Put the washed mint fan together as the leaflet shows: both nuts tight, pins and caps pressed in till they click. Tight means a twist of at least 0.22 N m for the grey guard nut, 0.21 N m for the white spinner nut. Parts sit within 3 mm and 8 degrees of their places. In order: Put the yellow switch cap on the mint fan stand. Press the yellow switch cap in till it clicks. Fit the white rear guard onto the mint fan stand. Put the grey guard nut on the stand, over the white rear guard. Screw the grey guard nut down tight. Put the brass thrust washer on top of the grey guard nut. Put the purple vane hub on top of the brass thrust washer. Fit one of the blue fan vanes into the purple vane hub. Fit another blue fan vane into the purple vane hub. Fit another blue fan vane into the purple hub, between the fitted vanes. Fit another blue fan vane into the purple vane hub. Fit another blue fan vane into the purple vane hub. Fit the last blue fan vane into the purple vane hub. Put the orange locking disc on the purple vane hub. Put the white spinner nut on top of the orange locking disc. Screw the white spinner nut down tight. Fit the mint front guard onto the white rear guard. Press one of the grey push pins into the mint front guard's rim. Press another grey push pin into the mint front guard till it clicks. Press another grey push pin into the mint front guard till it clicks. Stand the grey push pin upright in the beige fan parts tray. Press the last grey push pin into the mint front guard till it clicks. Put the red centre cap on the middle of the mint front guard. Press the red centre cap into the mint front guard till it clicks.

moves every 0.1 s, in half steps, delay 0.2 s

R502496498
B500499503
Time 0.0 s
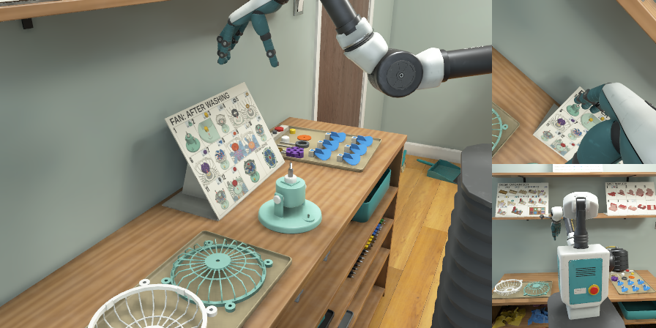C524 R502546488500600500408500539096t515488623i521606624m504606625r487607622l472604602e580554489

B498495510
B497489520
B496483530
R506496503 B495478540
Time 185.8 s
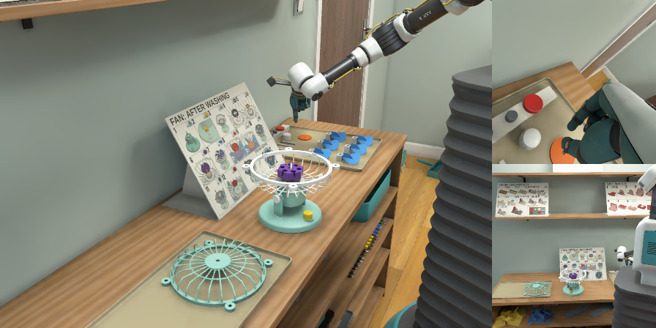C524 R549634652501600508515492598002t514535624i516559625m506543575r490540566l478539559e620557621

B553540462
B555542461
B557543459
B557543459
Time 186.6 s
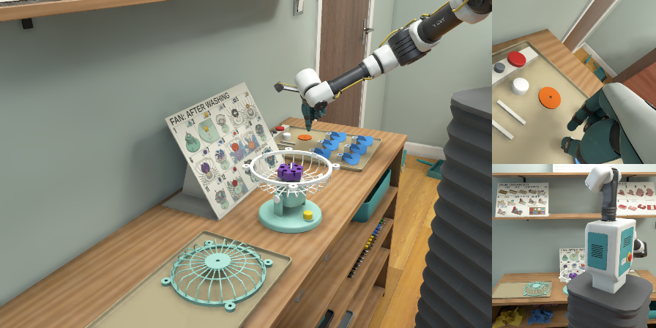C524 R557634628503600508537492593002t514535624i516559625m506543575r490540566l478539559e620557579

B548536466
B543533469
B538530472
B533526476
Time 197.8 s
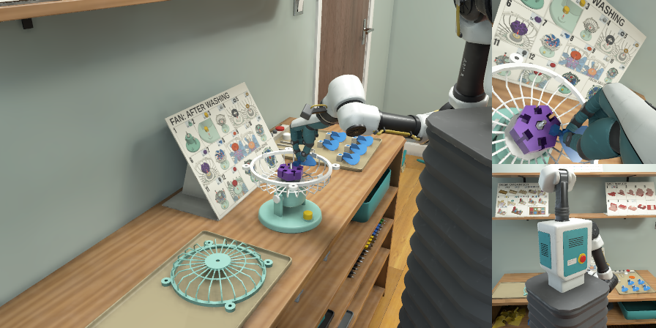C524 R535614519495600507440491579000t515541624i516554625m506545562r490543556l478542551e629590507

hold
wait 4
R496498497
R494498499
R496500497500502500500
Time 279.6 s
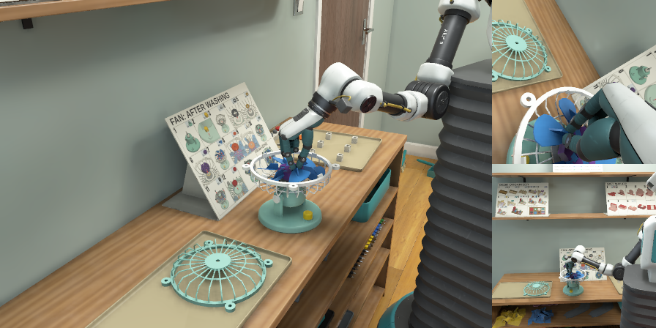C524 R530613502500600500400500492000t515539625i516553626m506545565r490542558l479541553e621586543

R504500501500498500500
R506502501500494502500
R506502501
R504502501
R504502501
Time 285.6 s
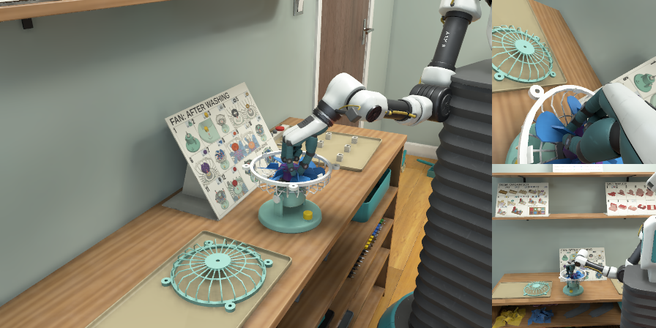C524 R530617503492600498402491485000t515539624i516555625m507544571r490540563l479539557e626589546

Rm500500497
Rm500500497r500500497l500500498
Rm500500497r500501498l500501498
Rt501505498i501495498
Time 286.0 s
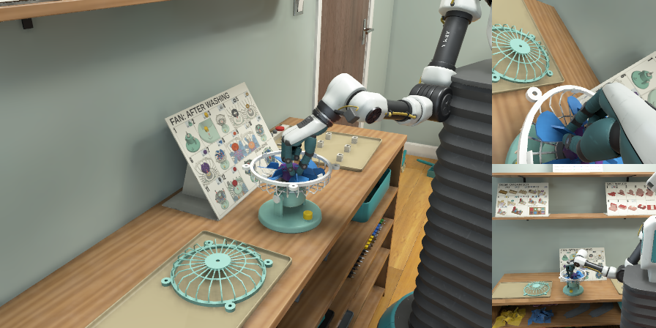C524 R530617502492600499401492486000t515539624i516555625m507544567r490540560l479540554e626589546

Rt500502500i500498500m500500501r500500501l500500501
Rt500499500i500501500m500500502
Rt500497500i500503500
Rt501496500i500504500
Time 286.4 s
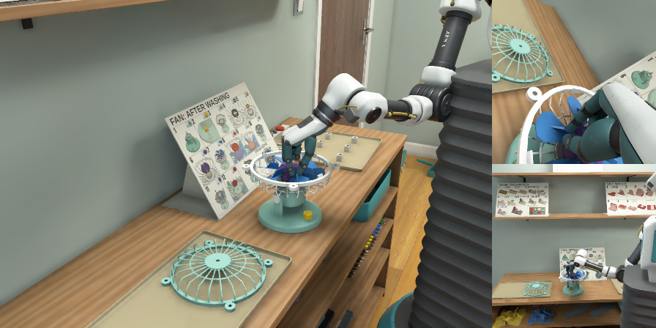C524 R530617502492600499401491486000t514538625i516555625m507544568r490540560l479540554e626589546

hold
Rt500498500i499501500m500500502r500500502l500500502
hold
Rm500500502r500500502
R502488500m500500502r500500502l500500501
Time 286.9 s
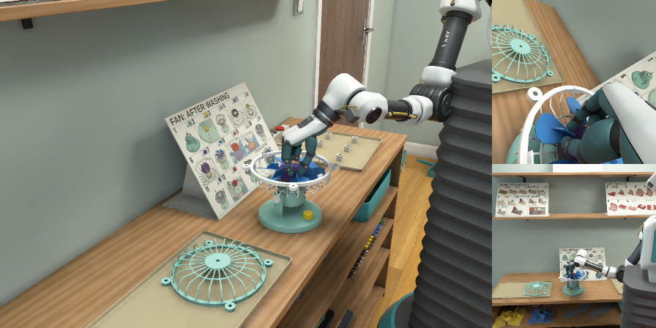C524 R530617502492600498401491486002t515535625i516559625m507544570r490540562l478540556e626589546

R504480501i500501500m500500502r500500502l500500502
R502474500m499500502r500500502l501499502
R502472498m499500502r500500502l500500502
R502464498m500500502l500500501
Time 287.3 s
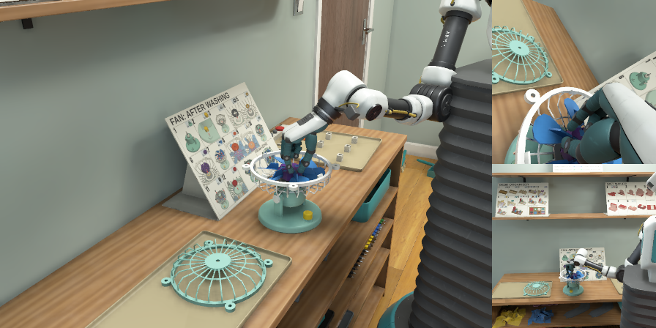C524 R530614503492600498401491486002t515534624i516559625m506544572r490540565l479539558e625588545

R504462499l500500501
R502474500m500500501
R502488500
hold
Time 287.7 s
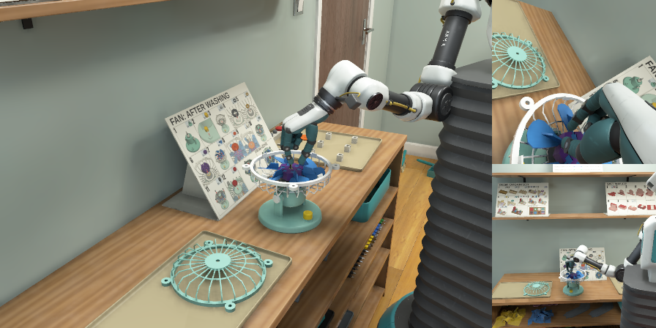C524 R530608502491600498401491486002t515534624i516560625m506544574r490540566l478539559e624587544

hold
R502508500502504500500
R502520500
R502526498500504500500
R500526500500504502500
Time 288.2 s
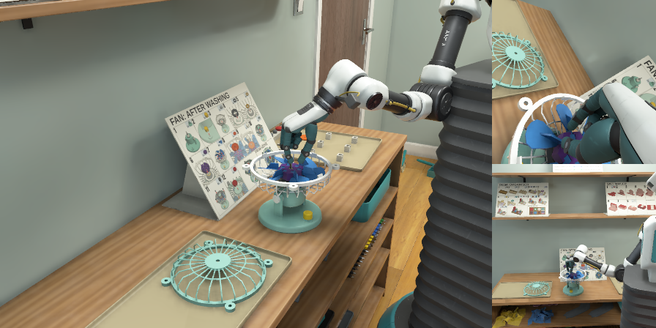C524 R530611502492600499401492488002t515534624i516560625m506544574r490540566l479539559e624587544

R502526500
R502522500
R502512498
hold
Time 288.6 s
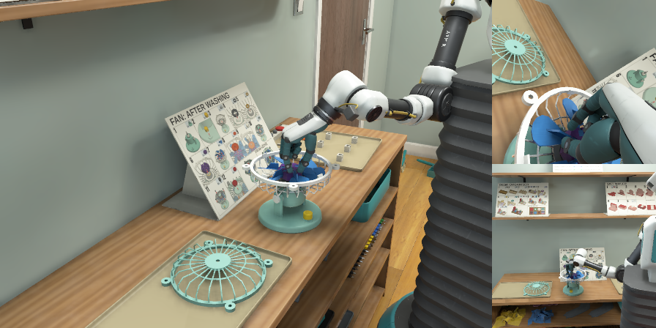C524 R530616503491600499401491490002t515534624i516560625m506544574r490540566l479539559e626588545

hold
hold
Rt500505500i500495500
hold
Rt501506500i501495500
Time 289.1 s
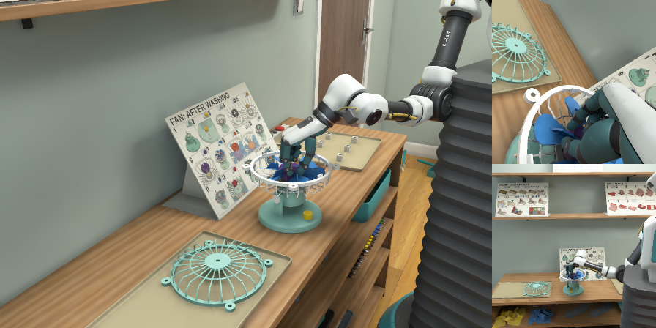C524 R529617502491600499401491490001t514535625i516559626m506544574r490540566l479539559e626588545

Rt501505500i501495500
Rt501504499i501496499
R504498501500498500500t501507497i501492497m500500497r500500498l500500498
R504498501500496500500i501493497r500500497l501500497
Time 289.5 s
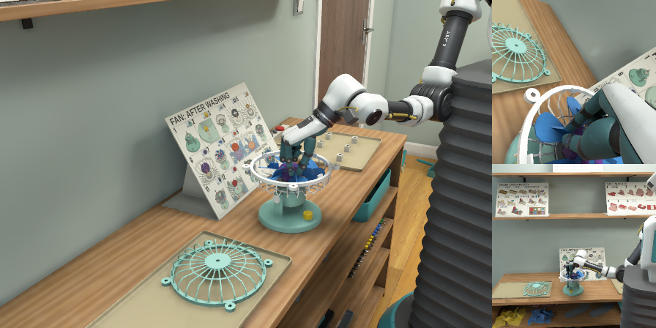C524 R529617502491600499401491490000t515539625i516555627m506544574r490540566l479539559e626588545

R504498501500496500500i500496498m500500497
R504496499i500498498m500500497r500500497l501501497
R504496499500498500500i500499498m500500497r500500497
hold
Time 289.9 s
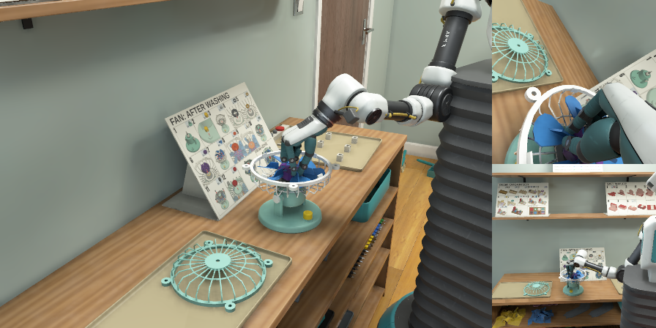C524 R530617503491600499401491487000t514537625i517551626m506544570r491540562l479540555e626588545

Rt503509497i501497498m500500497r499501497l500500498
Rt502509498i501493498m500500497
hold
Rt502505499i501495499l500501499
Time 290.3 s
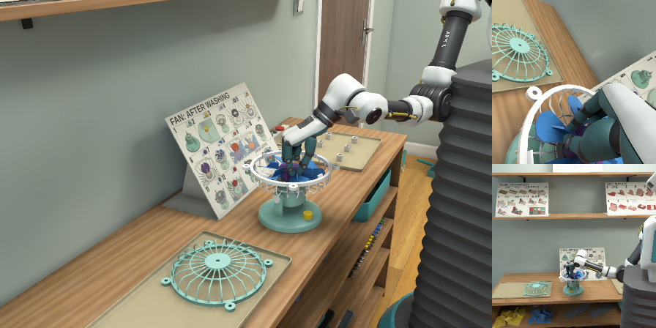C524 R530617503491600499401491487000t514540624i516555626m506544567r490541559l479540553e626589545

Rt500501499i500499499m500500501r500500501l500500501
Rt500498499i500502499
Rt500496500i499504500
Rt500497500
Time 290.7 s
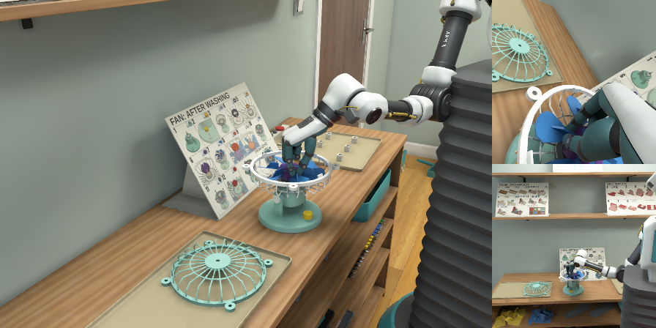C524 R530617503491600499401491487000t514539624i516555625m506544567r490541559l478540554e626589545

Ri500503500m500500501
Rt500499500m500500502r500500502l501500501
Rt501499500i500501500m500499503l500500502
R502494500t501499500m500499504r500500504
R502486500r500500504l500500502
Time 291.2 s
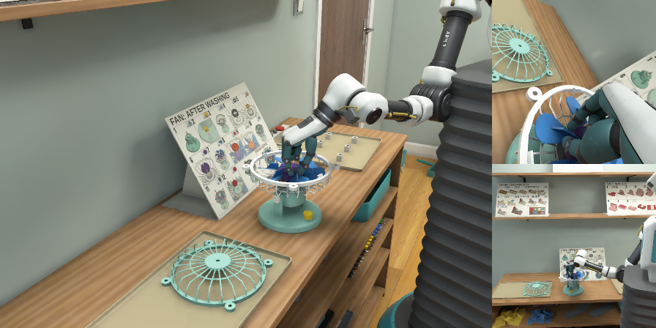C524 R530617502491600499401491487001t514535624i516559625m506544569r490541561l479540555e626589545

R502478500m500500502r500500502
R504474501m500500502r500500502l500500502
R504472499
R502464498m500501502
